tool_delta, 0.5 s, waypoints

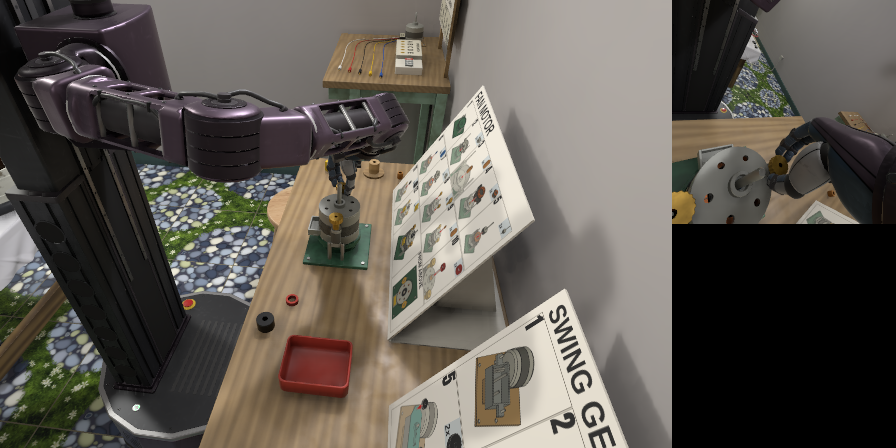R 15 467 694, -1 100 0, -49 0 87, 23, tips 13 22 104, 20 57 105, 5 57 105, -8 34 55, -18 33 50. Base. Camera 578, 0 63 78, 100 0 0

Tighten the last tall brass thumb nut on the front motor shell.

R500499500500500581477t504536483i498481493m499483493r500500497l501500497 B500500500
